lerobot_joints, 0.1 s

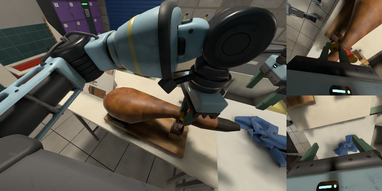R joints 116 48 -66 90 -89 114 -37, 530 -314 236, 0 0 -100, 98 -18 0, 110. L joints 126 2 -76 98 102 -103 -160, 376 -63 232, 0 0 -100, 98 21 0, 29. Torso joints 419. Base. Head 14 45. Camera 186 20 479, 69 17 -70, 25 -97 0
{"right_j1.pos": 116.2, "right_j2.pos": 47.8, "right_j3.pos": -66.3, "right_j4.pos": 89.9, "right_j5.pos": -89.4, "right_j6.pos": 114.4, "right_j7.pos": -37.3, "right_grip.pos": 100, "left_j1.pos": 125.7, "left_j2.pos": 2.3, "left_j3.pos": -76.4, "left_j4.pos": 97.5, "left_j5.pos": 102.3, "left_j6.pos": -102.5, "left_j7.pos": -159.9, "left_grip.pos": 26, "t1.pos": 418.9, "forward.pos": 0.0, "left.pos": 0.0, "turn_left.pos": 0.0, "pan.pos": 14.2, "tilt.pos": 44.6}

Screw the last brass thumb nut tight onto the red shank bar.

{"right_j1.pos": 116.1, "right_j2.pos": 47.7, "right_j3.pos": -66.3, "right_j4.pos": 89.8, "right_j5.pos": -89.5, "right_j6.pos": 114.4, "right_j7.pos": -37.3, "right_grip.pos": 100, "left_j1.pos": 125.2, "left_j2.pos": 2.3, "left_j3.pos": -76.1, "left_j4.pos": 97.5, "left_j5.pos": 101.9, "left_j6.pos": -102.9, "left_j7.pos": -164.2, "left_grip.pos": 19, "t1.pos": 418.8, "forward.pos": -0.2, "left.pos": -0.1, "turn_left.pos": 0.0, "pan.pos": 14.2, "tilt.pos": 44.6}
